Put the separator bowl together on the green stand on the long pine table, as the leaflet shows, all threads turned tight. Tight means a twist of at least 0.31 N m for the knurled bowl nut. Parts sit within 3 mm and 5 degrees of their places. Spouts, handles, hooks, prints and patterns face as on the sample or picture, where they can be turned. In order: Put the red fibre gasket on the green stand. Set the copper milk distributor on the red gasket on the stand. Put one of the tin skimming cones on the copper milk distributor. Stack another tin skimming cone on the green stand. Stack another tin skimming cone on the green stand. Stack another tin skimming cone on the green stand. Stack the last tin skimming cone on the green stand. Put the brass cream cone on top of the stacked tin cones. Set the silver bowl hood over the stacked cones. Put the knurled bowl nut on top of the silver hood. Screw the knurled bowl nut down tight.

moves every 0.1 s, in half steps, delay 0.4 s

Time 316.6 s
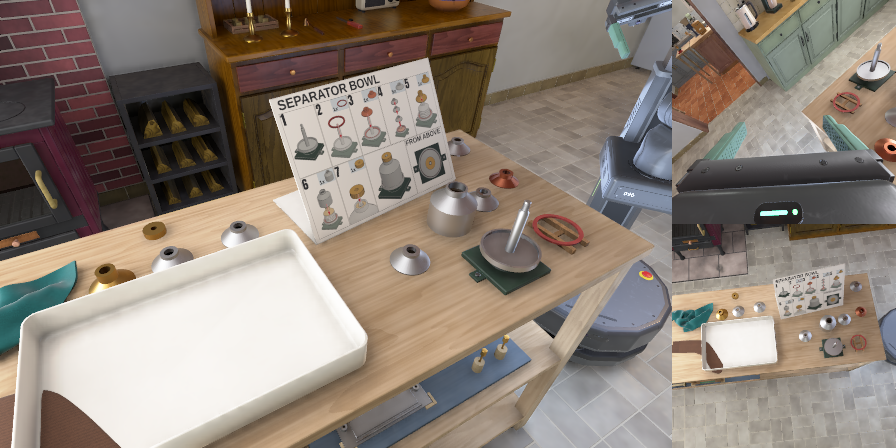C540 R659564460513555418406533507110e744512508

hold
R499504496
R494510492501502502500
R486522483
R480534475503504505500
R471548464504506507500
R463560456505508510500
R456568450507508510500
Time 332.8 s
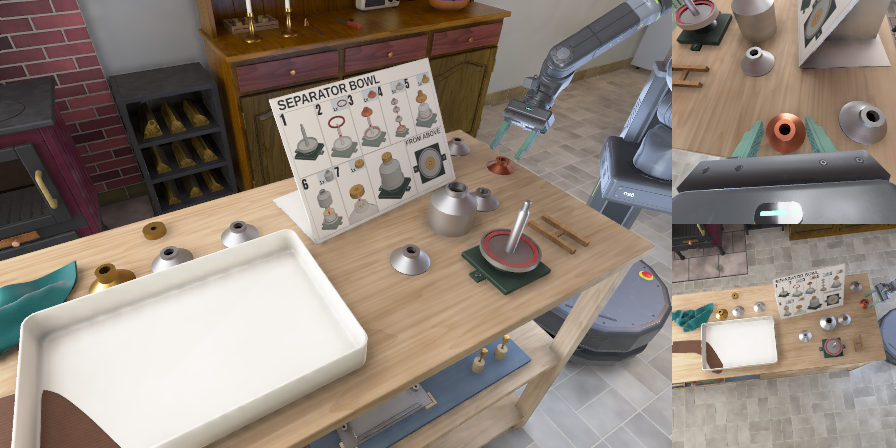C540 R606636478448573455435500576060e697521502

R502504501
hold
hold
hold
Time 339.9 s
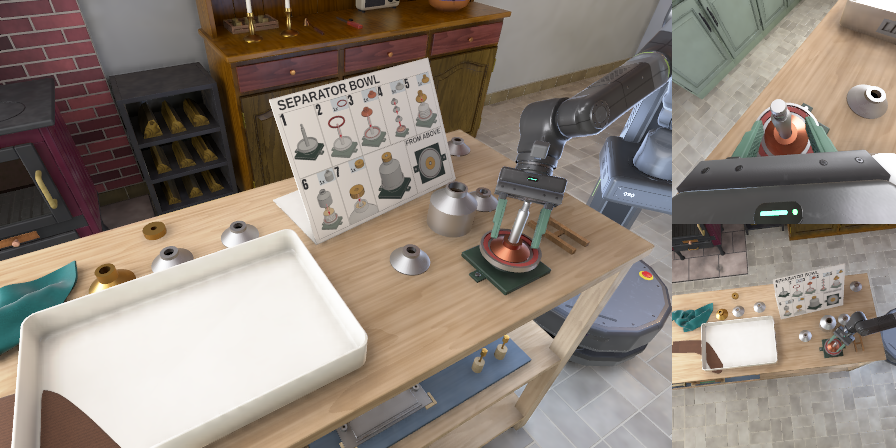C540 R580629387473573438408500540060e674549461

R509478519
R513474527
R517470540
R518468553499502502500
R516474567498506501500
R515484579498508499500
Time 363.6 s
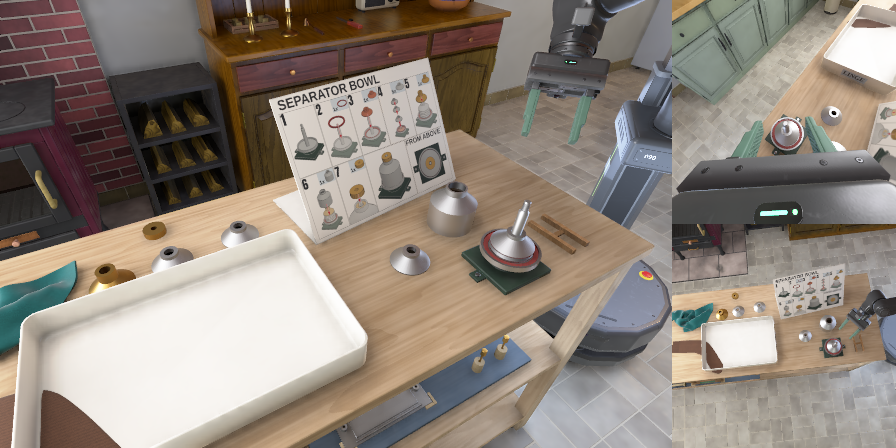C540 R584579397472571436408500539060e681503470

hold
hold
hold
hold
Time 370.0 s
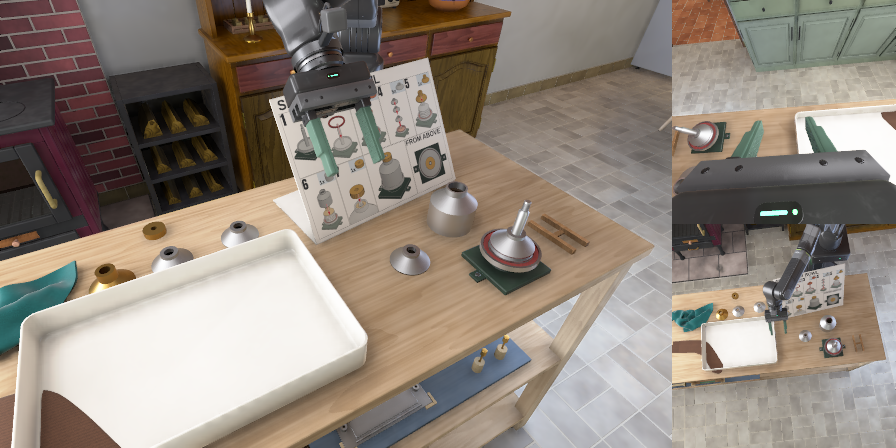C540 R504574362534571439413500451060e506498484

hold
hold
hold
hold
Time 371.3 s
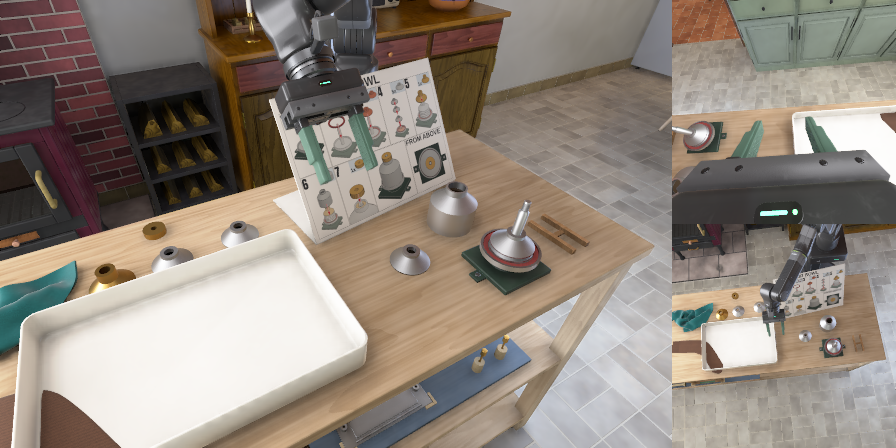C540 R500576363533571438412500453060e503497483

R421542535498514499500
R422542533498514499500
R422542533500514500500
R422542533500514500500
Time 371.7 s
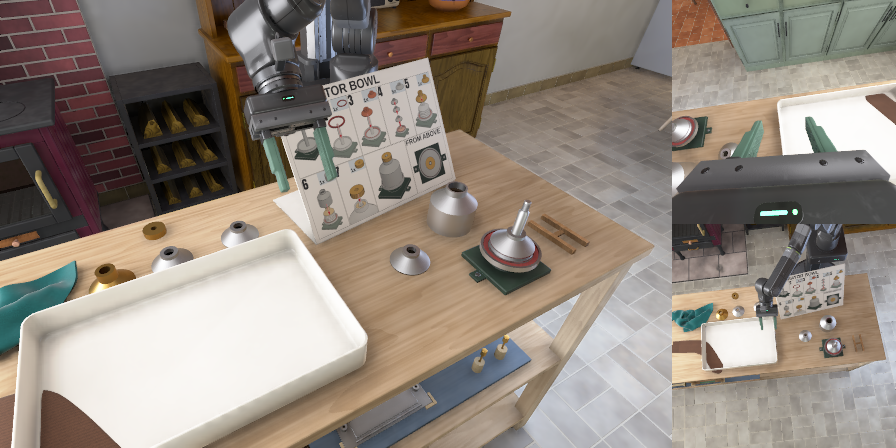C540 R484585369528571435408500461060e496497484

R419542535499514502500
R419542535499514502500
R422542533498514499500
R422542533498514499500
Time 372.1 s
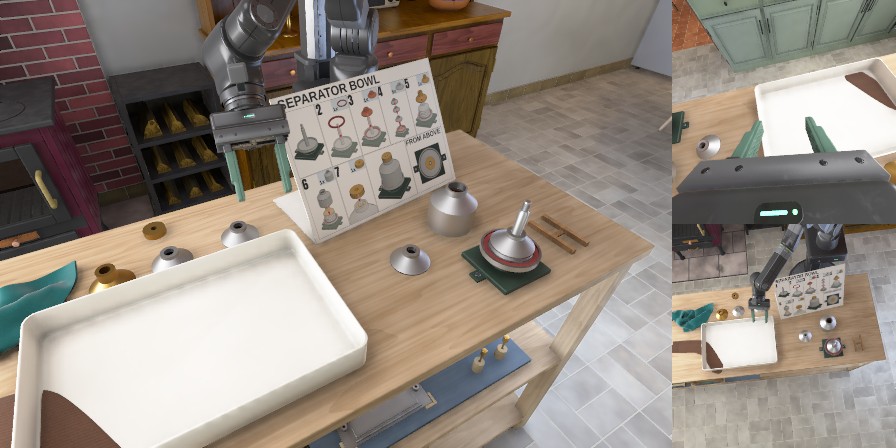C540 R466595376521570432404500471060e488499484

R422540533500514500500
R422542533500514500500
R422542533498514499500
R422542533498514499500
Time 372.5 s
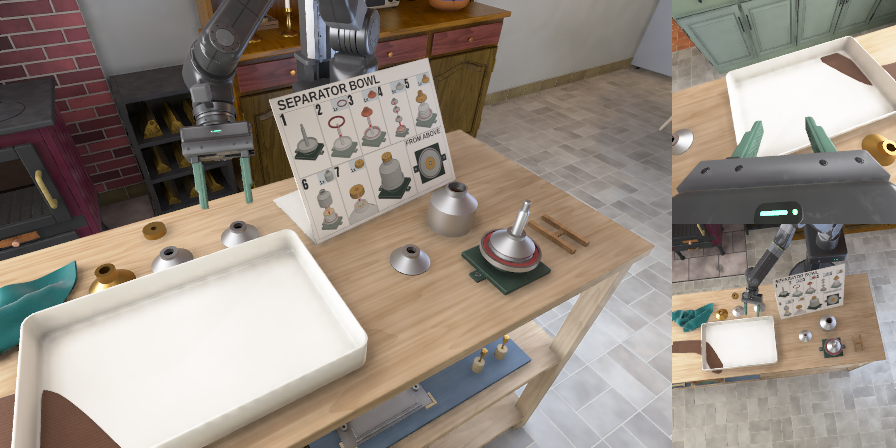C540 R448605383514569429402500481060e478503484

R427540531499514502500
R435542525499512502500
R447540516500510500500
R462538510500506500500
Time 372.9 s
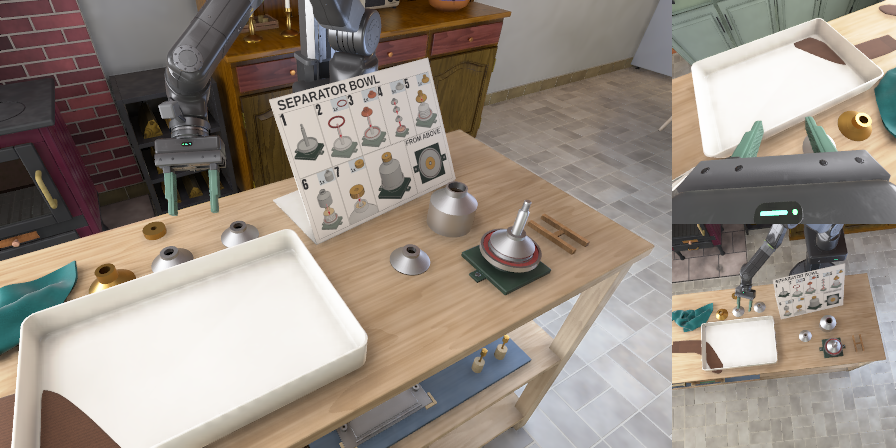C540 R431615390506569428400500492060e468508484

R479530502500504500500
R490524497
R497516495
R499508498
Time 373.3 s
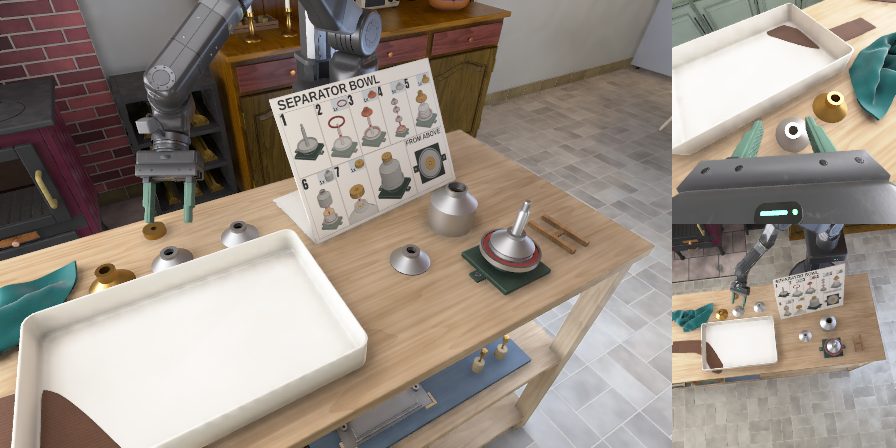C540 R417624394500569427400500500060e460514483

hold
R502500501
hold
hold
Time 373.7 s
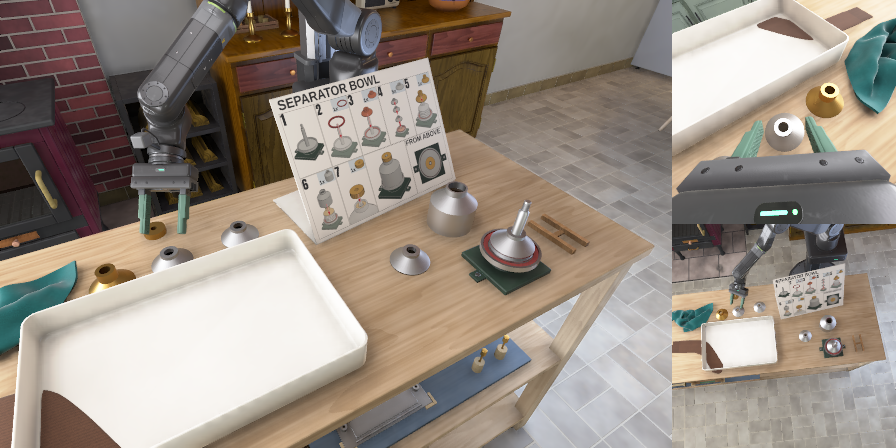C540 R415629393499569427400500501060e459518481

hold
hold
hold
hold
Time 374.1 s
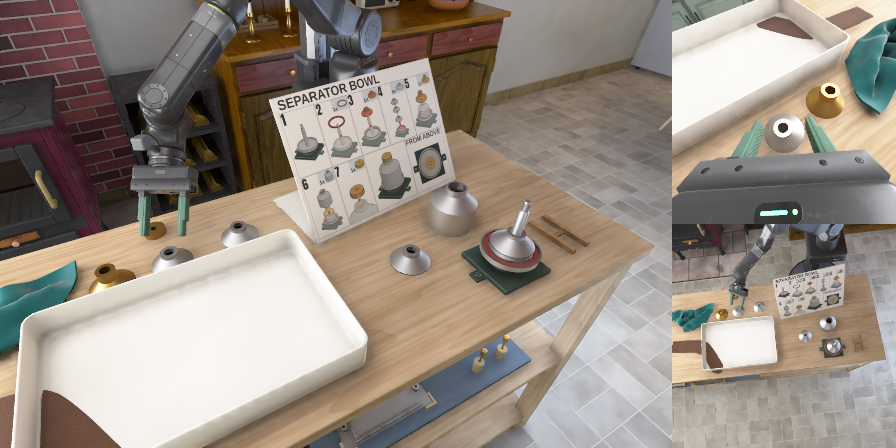C540 R415629393499569427400500501060e459518481

hold
R502504499
R504512493
R506522487
R506528485
R506528487
R503522490499500502466
R501512496
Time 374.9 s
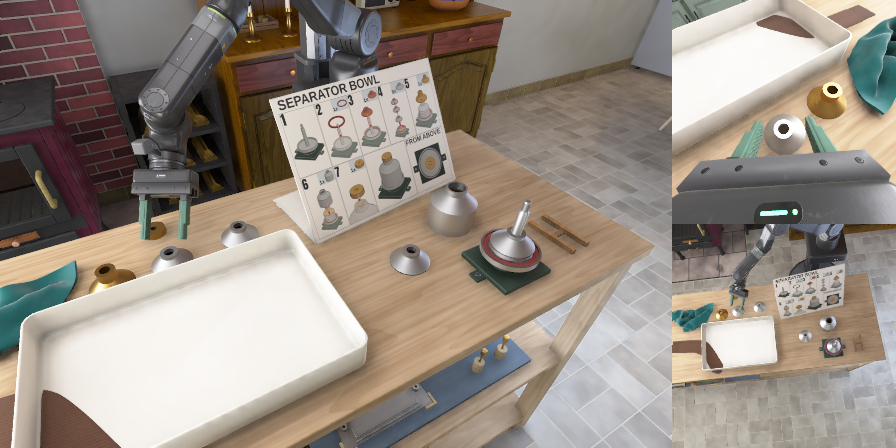C540 R415632391499569428400500501060e458520479

R501506502
R501502502
hold
hold
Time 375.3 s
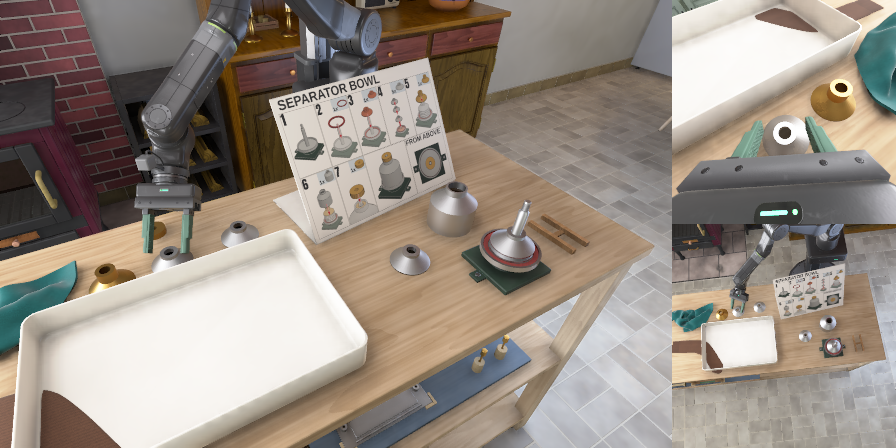C540 R416638389499569427400499501060e458525476

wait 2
R501490502500500500490
R504482501
R513466500498498499500
R523454498498494499500
R540444497500492500500
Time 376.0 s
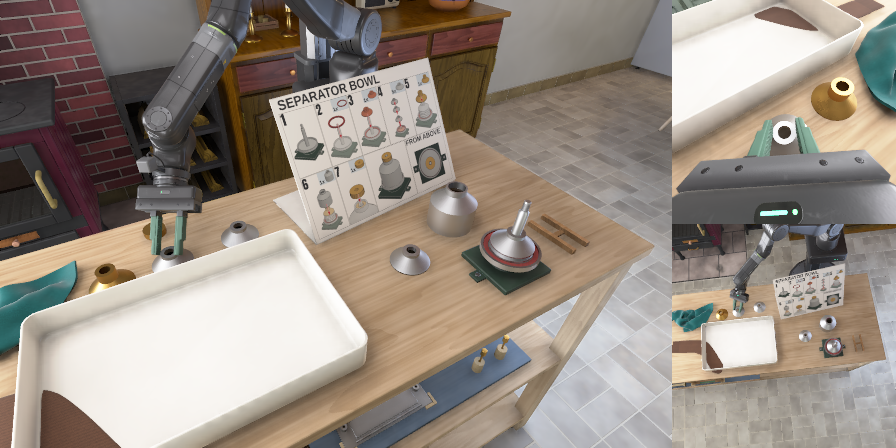C540 R416638389499569427400500501032e458524477

R560440494500488500500
R576440491500486500500
R582442489500486500500
R586444490500484500500
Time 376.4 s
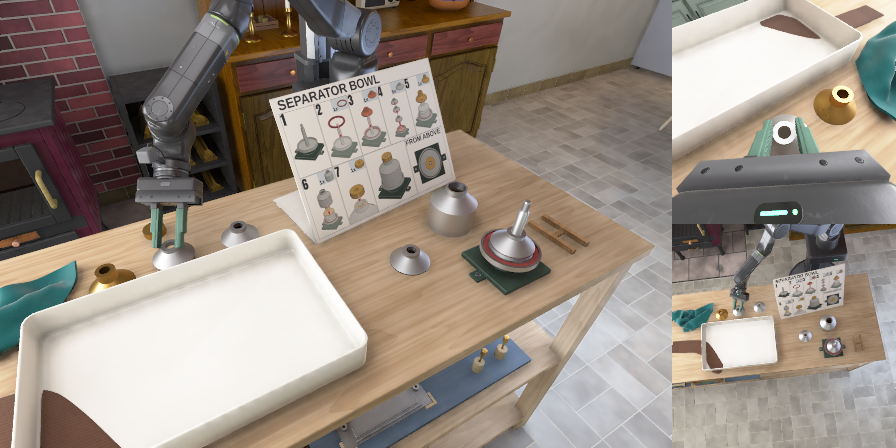C540 R419630388501568427400500498031e462518479

R588442490500484500500
R586442490500484500500
R588444492501482498500
R589450495500482500500
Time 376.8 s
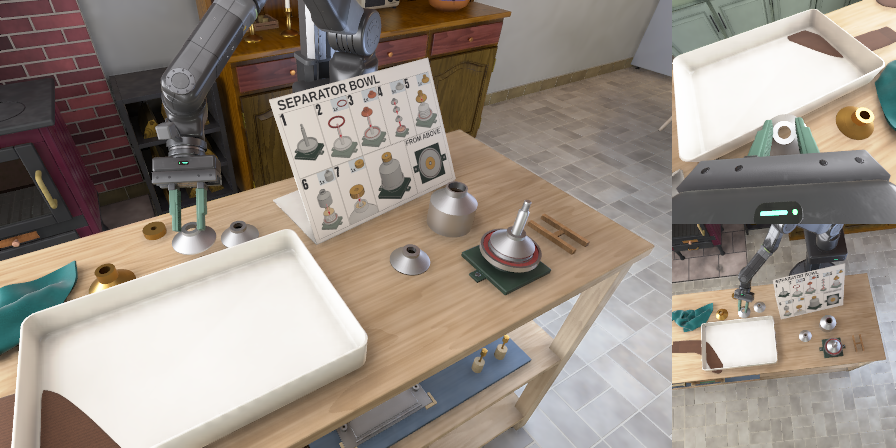C540 R436618386508568428401500488031e472508481

R592454498500482500500
R599462504500482500500
R600468506500482500500
R603476511500480500500
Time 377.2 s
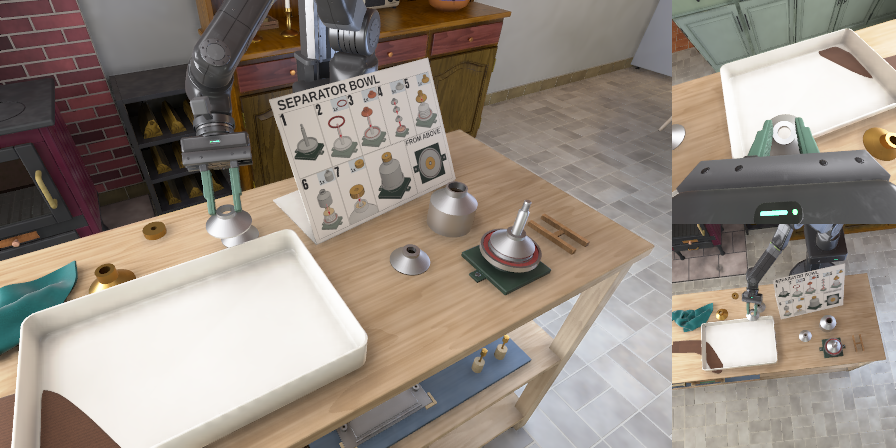C540 R455605383518569429403500476031e483500485

R605480512498480499500
R606484514501480498500
R606486514501480498500
R608490515500478500500
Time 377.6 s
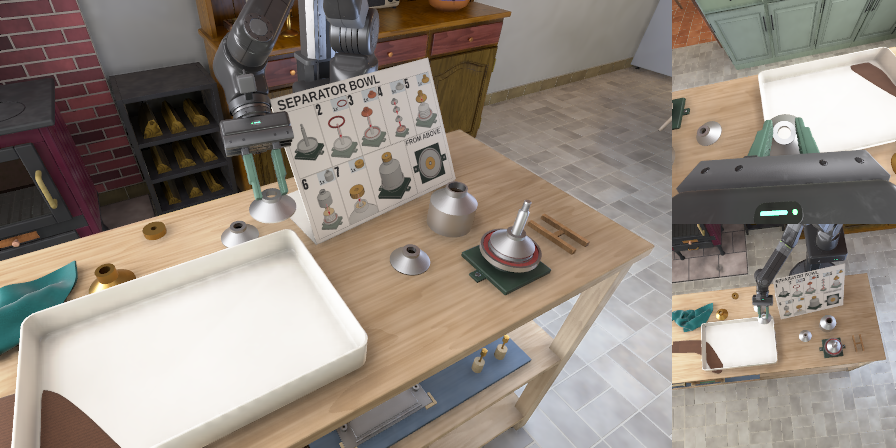C540 R477598384527569433407499463031e492495488

R609490513500478500500
R609492513500478500500
R609494513500478500500
R609494513500478500500
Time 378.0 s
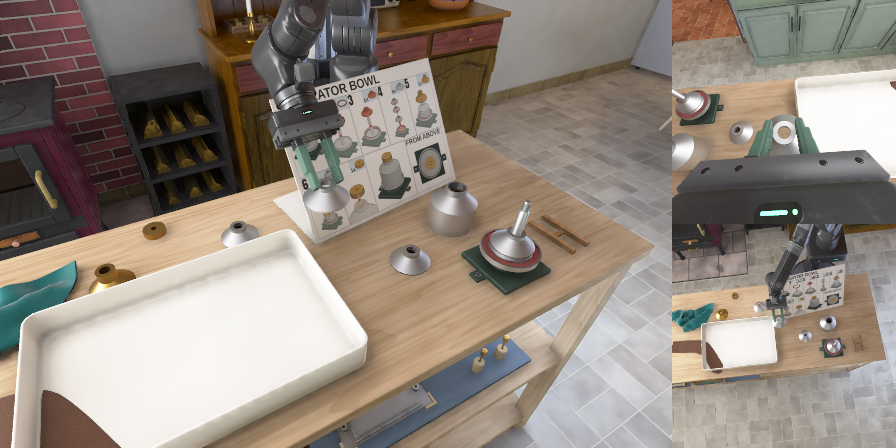C540 R500595386537569438414500449031e501492490

R608492515499478498500
R608492515499478498500
R606492514500480500500
R599494512500482500500
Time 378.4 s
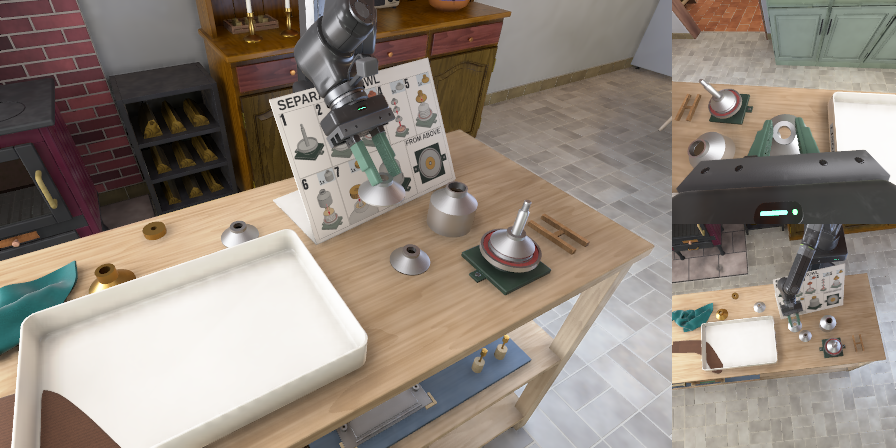C540 R524594388547569445424500435031e510491491

R585494510500486500500
R564496508500490500500
R548496506
R530498503
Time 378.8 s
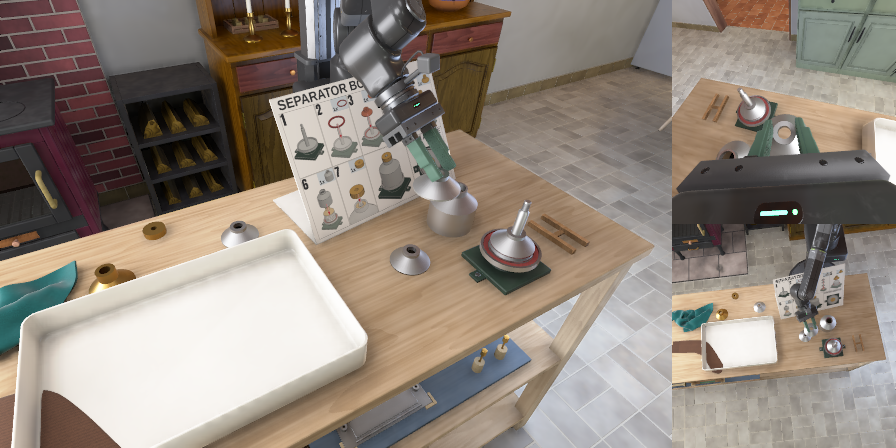C540 R548593391555569453435500424031e519492490

R514498502
R506498502
hold
hold
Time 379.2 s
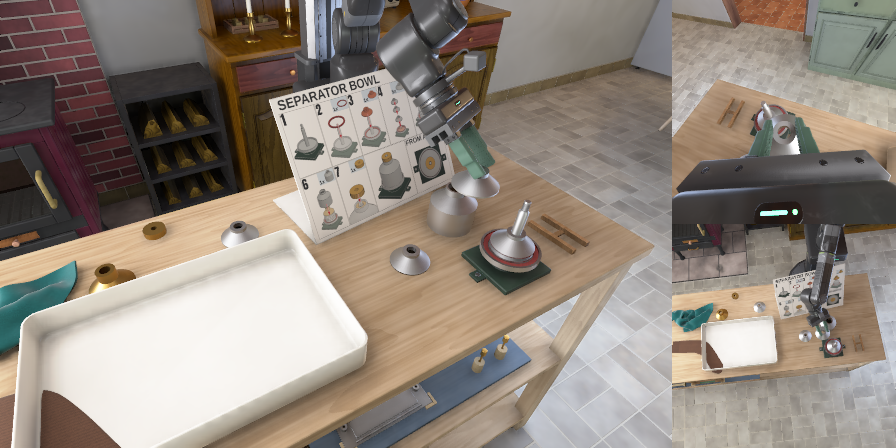C540 R561593392558569456440500420031e524492490

hold
hold
hold
R499498504
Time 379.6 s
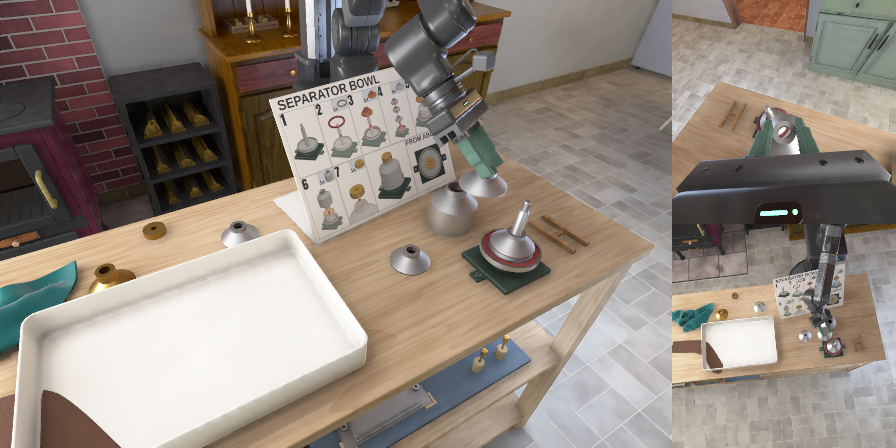C540 R562593392558569456440500420031e524492490

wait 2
R499498502
hold
R501498502
R513498500
R528498498
R548500493
R565502492
R571504491
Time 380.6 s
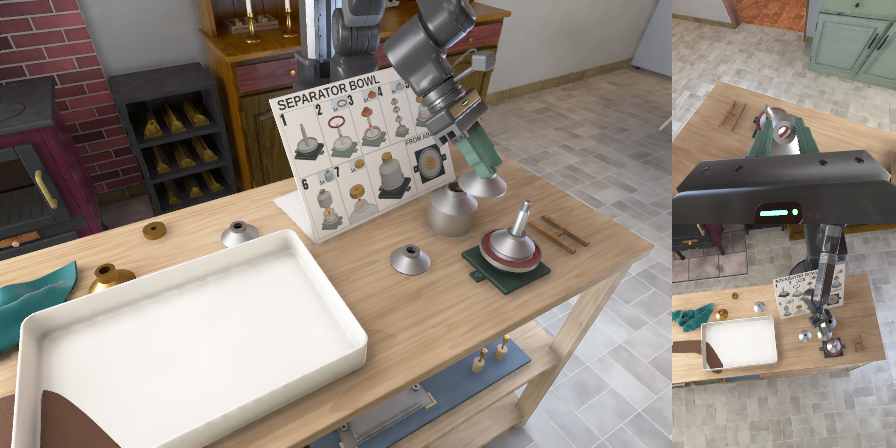C540 R563593392558569456439500420031e525492490

R563506491
R543514494
R521524498
R508534500
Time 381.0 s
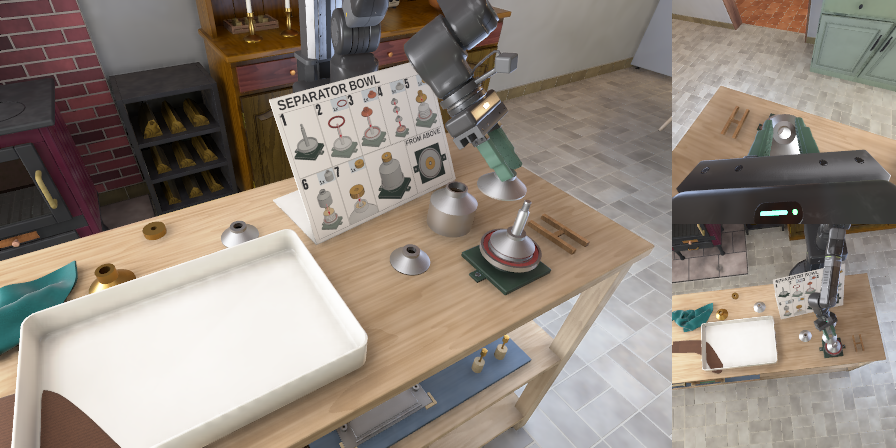C540 R574593389558569456440500420031e531495488

R501540502
R499542502
R498540501
R498538501
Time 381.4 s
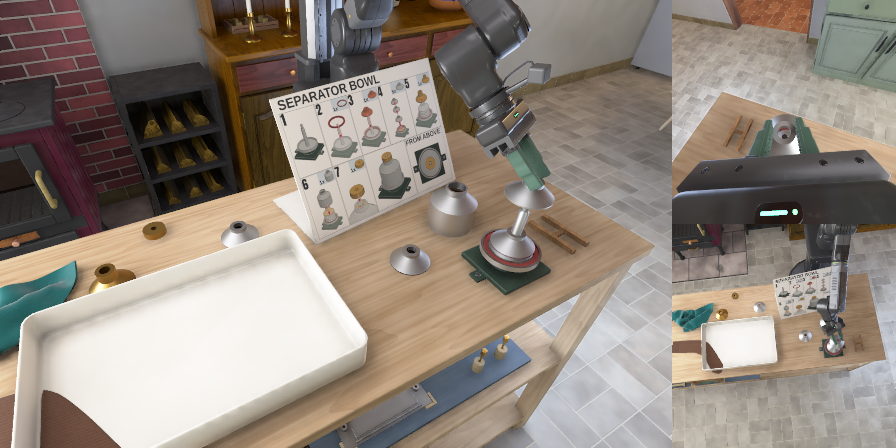C540 R582598388558569456440500420031e535499485

R499536502
R499542504
R498548501
R499546502
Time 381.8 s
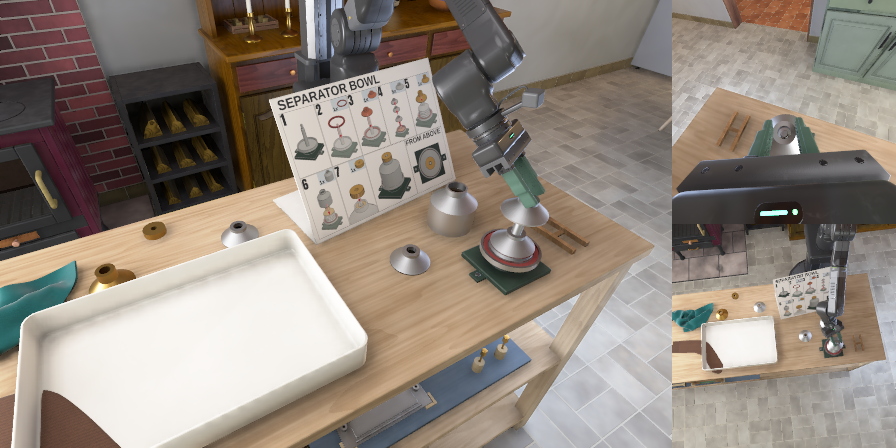C540 R582607388558569456440500420031e536503481

R499536502500500500529
R499522502
R499510502
hold
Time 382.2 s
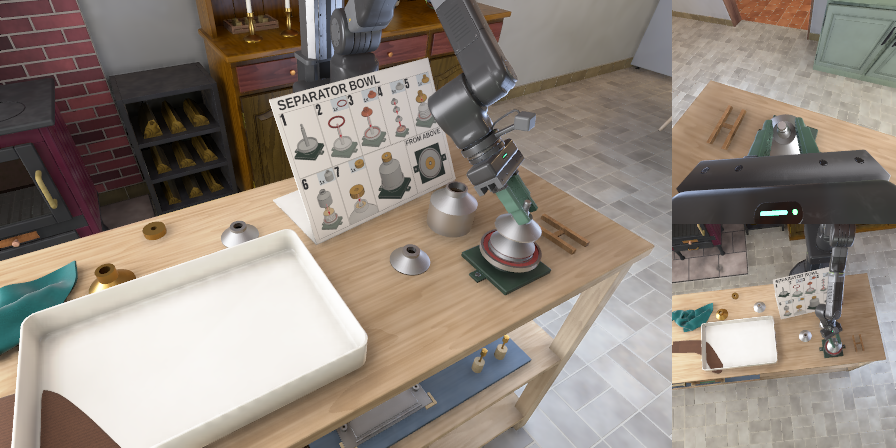C540 R582617388558569456440500420031e537508476

hold
hold
hold
hold
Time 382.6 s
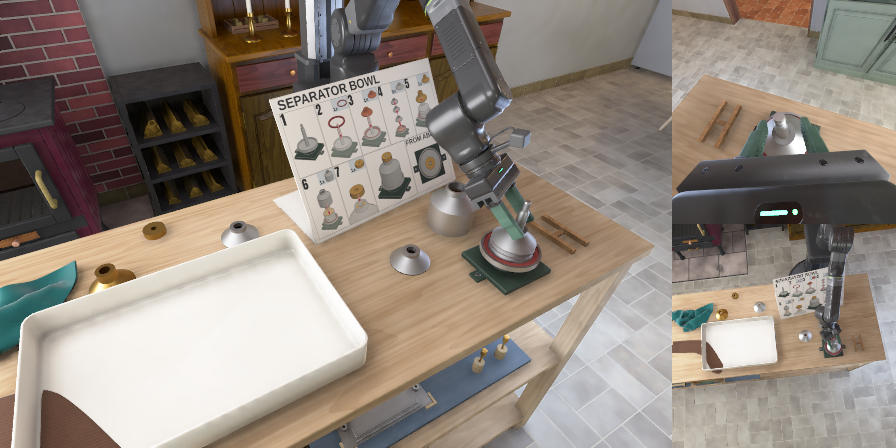C540 R582622388558569456439500420060e537510475

R496494505
R491488510
R483480514
R476474518
R465472521500498500500
R452472522500496500500
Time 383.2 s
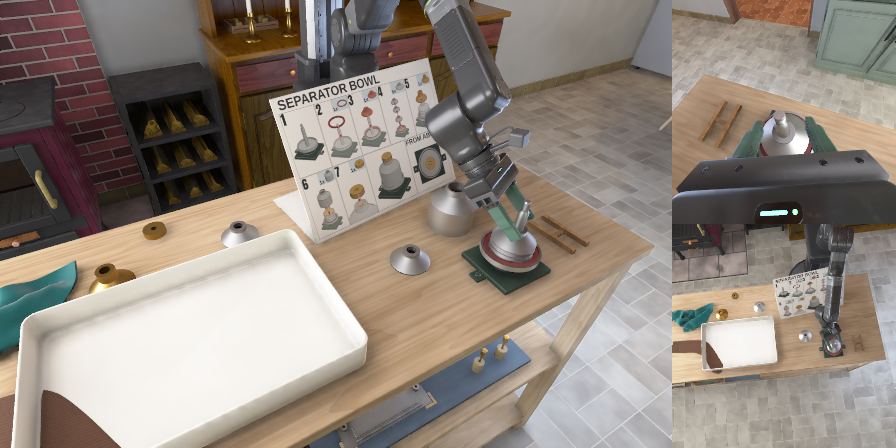C540 R581621389558569456440500420060e536509475

R438482520500492500500
R427492514500488500500
R419508508502486501500
R412516503501482502500
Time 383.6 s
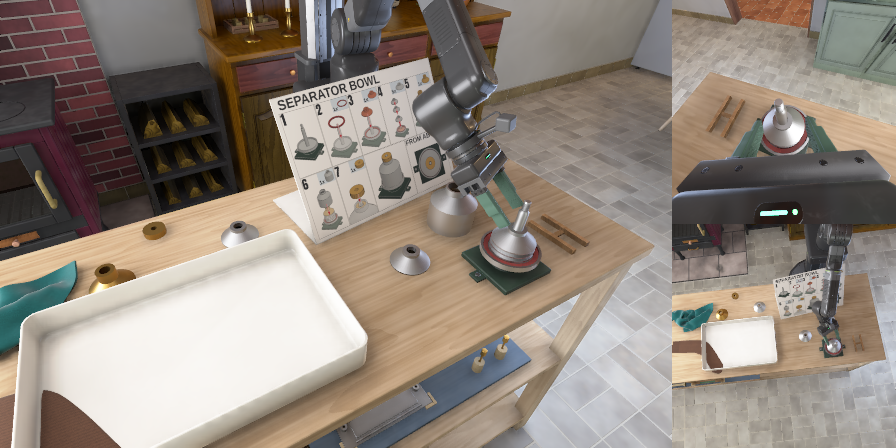C540 R574615393558569457441500419060e531503479

R406522502501482502500
R404524501499482502500
R410524501499482502500
R423526501501484502500
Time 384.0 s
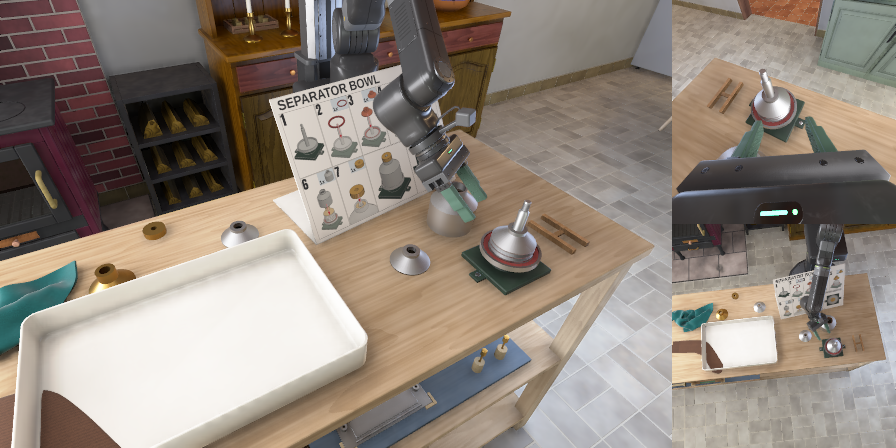C540 R556616394562570464450500413060e520503477

R442528498502488501500
R461530499500492500500
R482528499499494502500
R496520499
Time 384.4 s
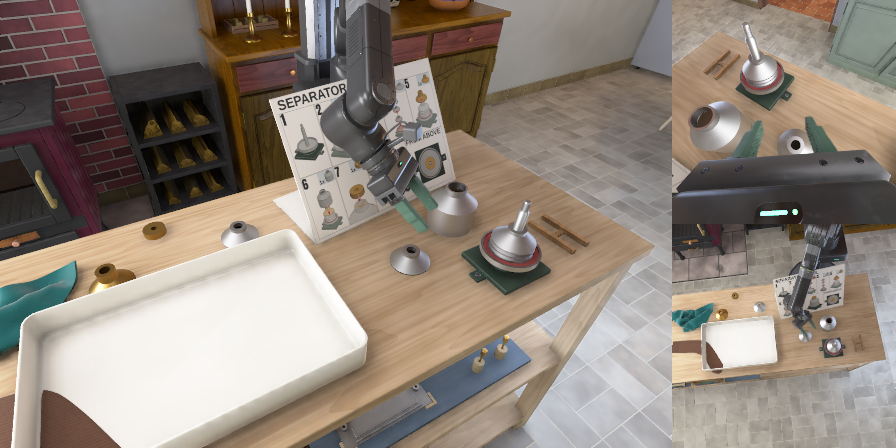C540 R537622394565571473462500408060e509509471

R502514501
R504508501
R504504501
hold
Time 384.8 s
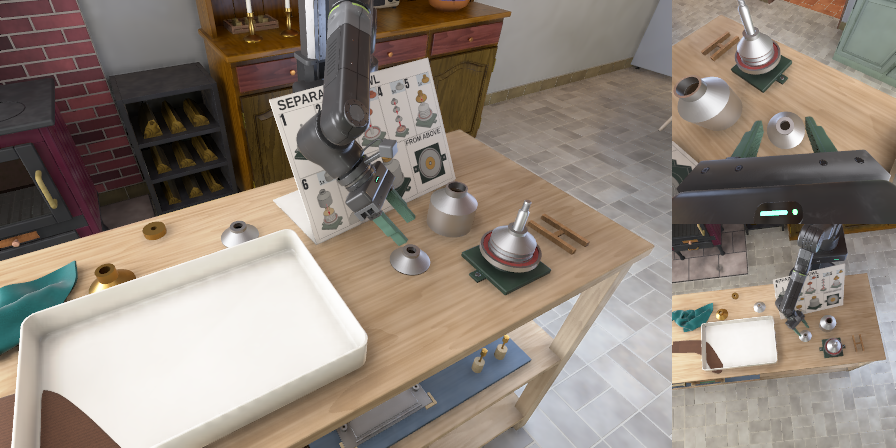C540 R531628393566571476466500406060e505514467

hold
hold
hold
hold
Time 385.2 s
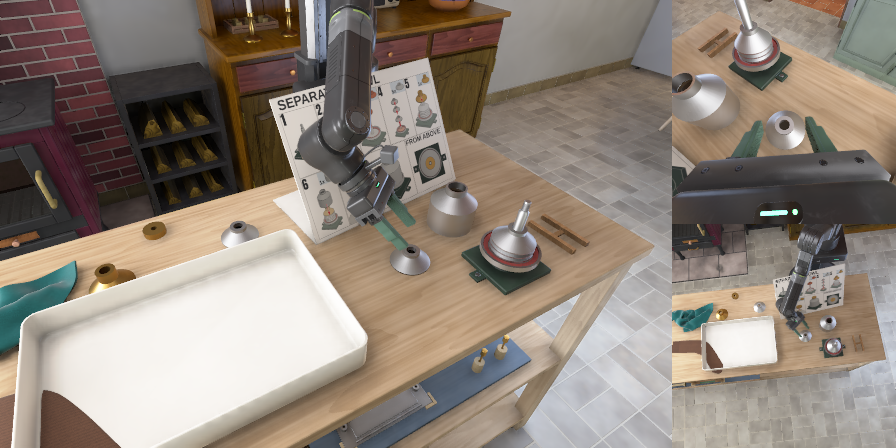C540 R532630393566571476466500406060e506515466

R501498502
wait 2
R506504502
R512512501
R518522497
R520526495
R520526497
R515522500500500500466
R506514500
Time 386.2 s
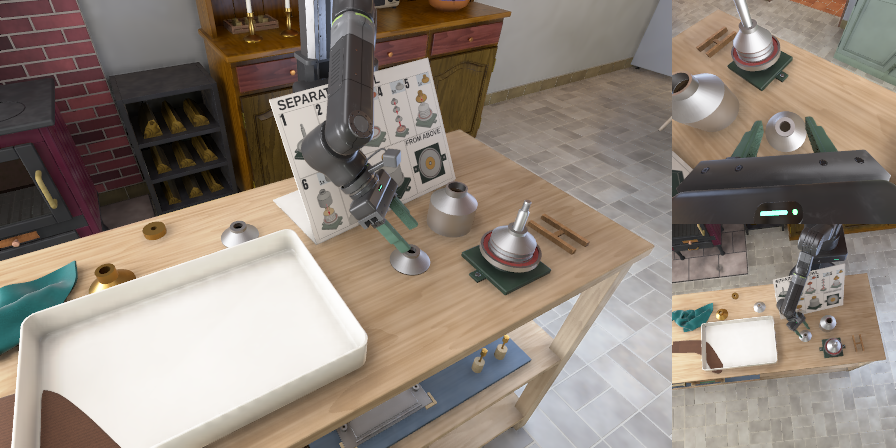C540 R534633392566571476466500406060e507517465

R502506501
hold
hold
hold
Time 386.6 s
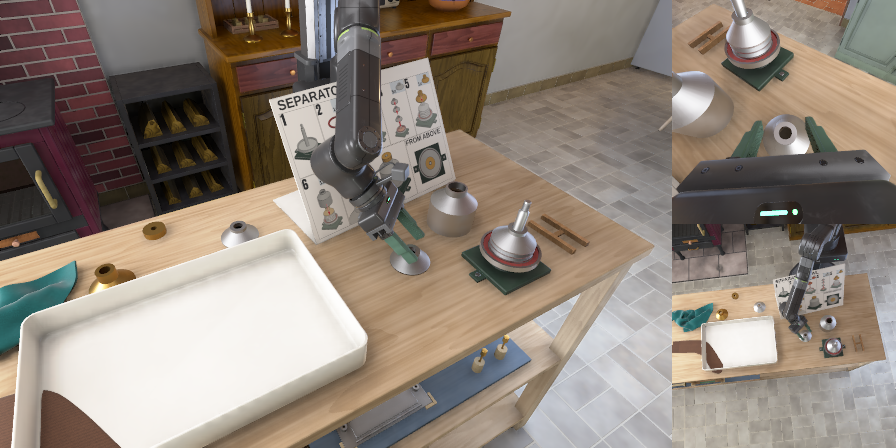C540 R537638391566571476466500406058e508521462

hold
R501498502500500500492
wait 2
R499490502498502499500
R501480502498504499500
R508464502500508500504
R516450503500510500500
R527434501500512500500
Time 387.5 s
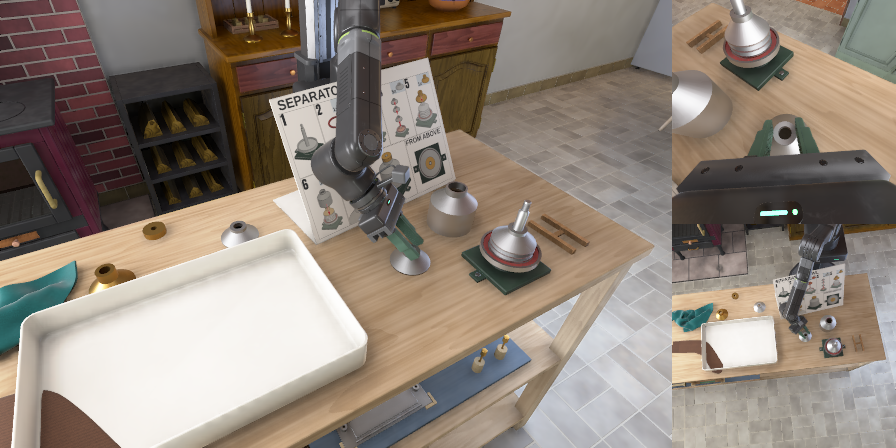C540 R537638391566571476466500406031e508521462

R536424498500512500500
R547418497500510500500
R554418499500510500500
R558420500500510500500
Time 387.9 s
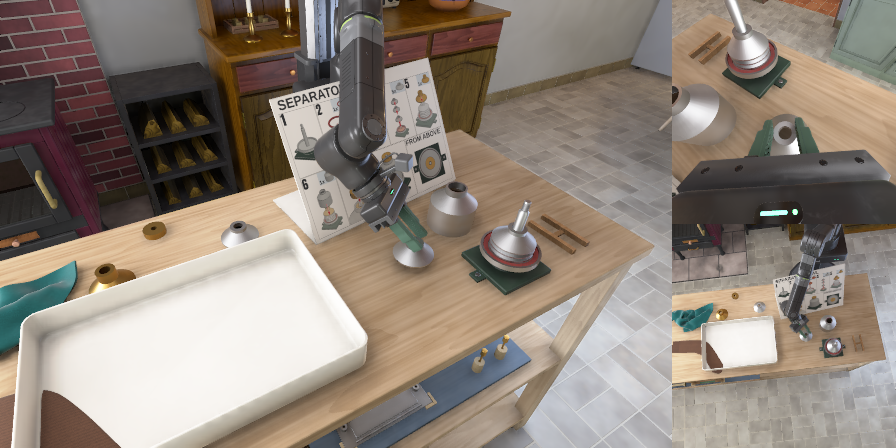C540 R539629391565571472460500408031e511513468

R559420498500510500500
R561426497500510500500
R563434498498510499500
R570448497498510499500
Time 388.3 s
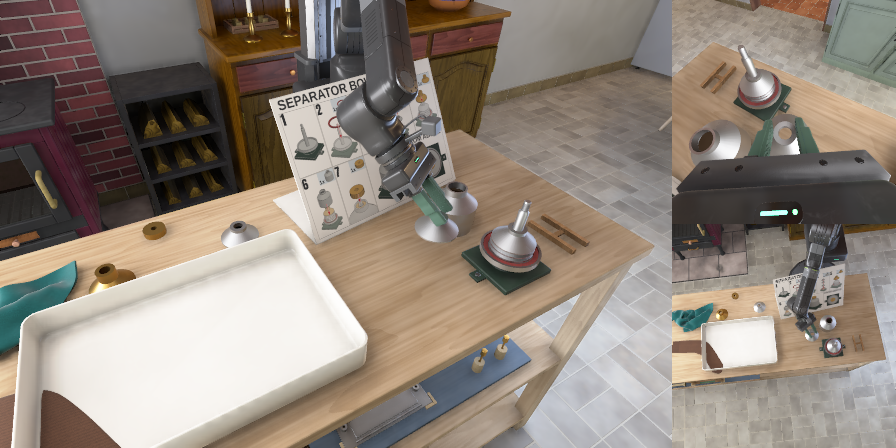C540 R550612390562571466452500412031e518502478

R571464498500508500500
R571484498500508500500
R567500499500506500500
R556506500498504499500
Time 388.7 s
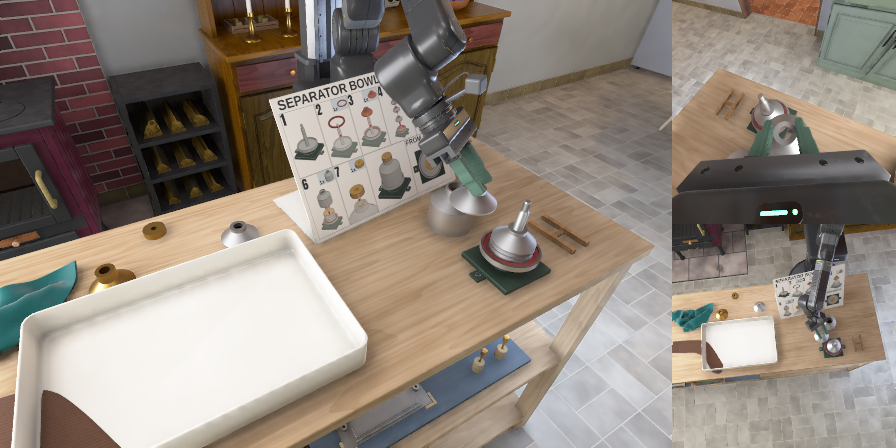C540 R563597389559571462446500416031e526496486

R539508501498504499500
R520508502
R508506502
hold
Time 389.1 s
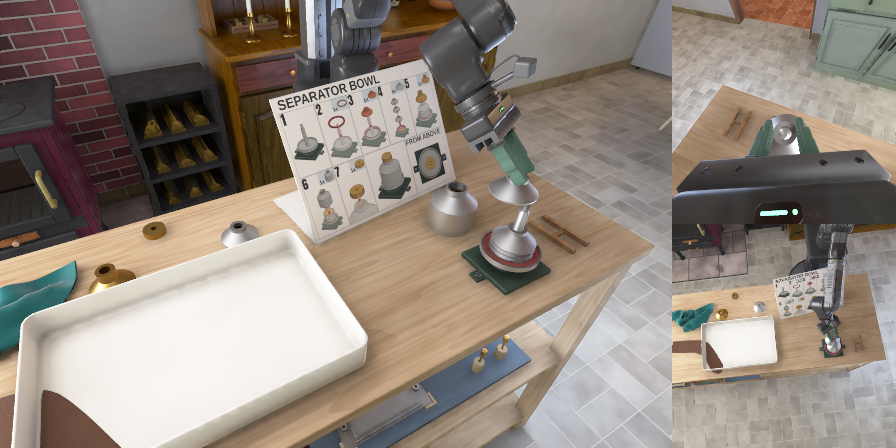C540 R579595388557571459442500419031e533497487

hold
hold
R499506502
R499514502
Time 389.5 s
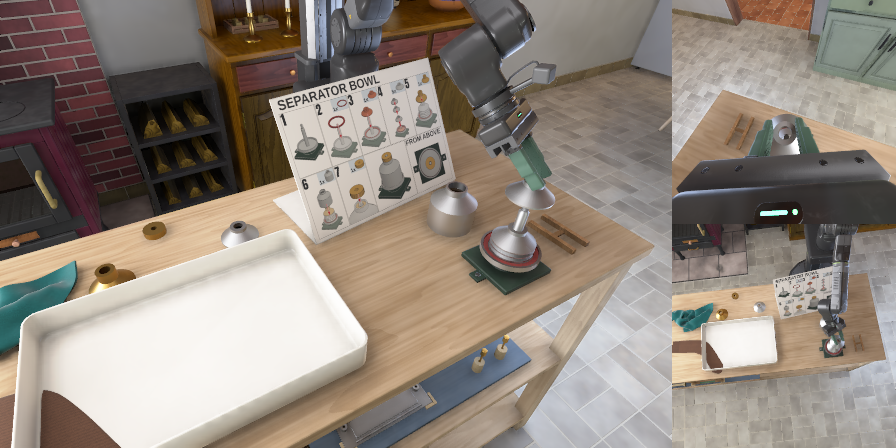C540 R583596388557571458440500420031e535498487

R499524502
R498532501
R498536501
R499536502
R499534502
